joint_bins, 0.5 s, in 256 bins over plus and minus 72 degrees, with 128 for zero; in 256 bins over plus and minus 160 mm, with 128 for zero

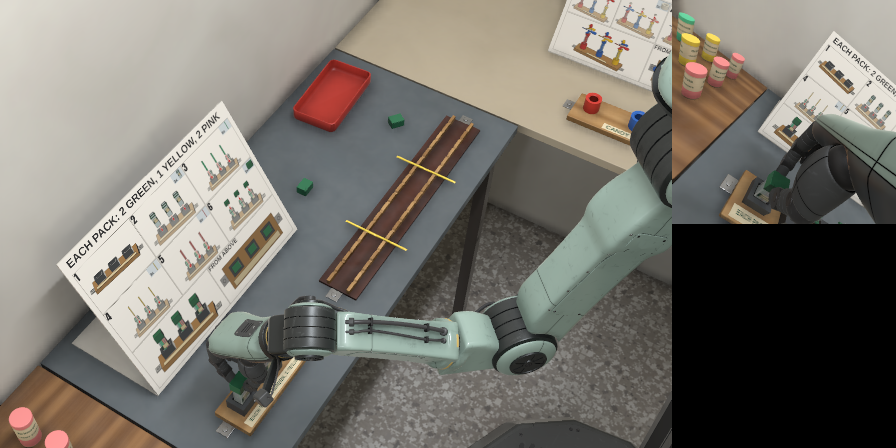R joints -38 18 99 -26 -89 40, 591 294 90, 1 -1 -100, 99 -15 1, 5, tips 20 39 148, 24 73 150, 8 54 76, -14 51 67. Torso joints 676. Base. Camera 132 928 1449, 26 -57 -78, -90 -43 1

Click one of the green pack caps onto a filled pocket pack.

128 129 132 128 124 126 0 128 128 128 128 128 128 128 128 128 128 128 128 129 128 128 128
